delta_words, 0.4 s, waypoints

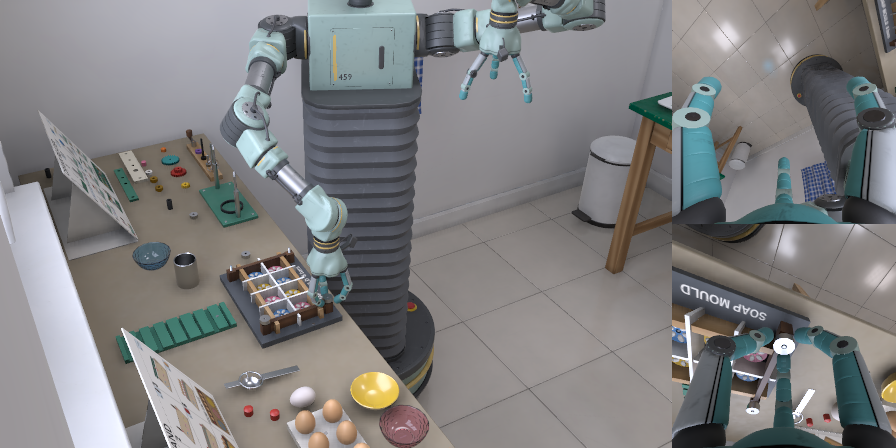R -30 1138 1357, 0 100 0, 32 0 -95, 29, tips 0 -23 147, 19 11 147, -20 11 147. L 359 694 1564, 0 100 0, -93 0 -37, 142, tips 0 82 147, 71 -41 147, -71 -41 147. Base. Camera 1200, 0 56 83, 100 1 0

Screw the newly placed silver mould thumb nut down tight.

R left 1 cw 20 close 22t500504499i495497499m504498499 L tipaway 0 B500500500
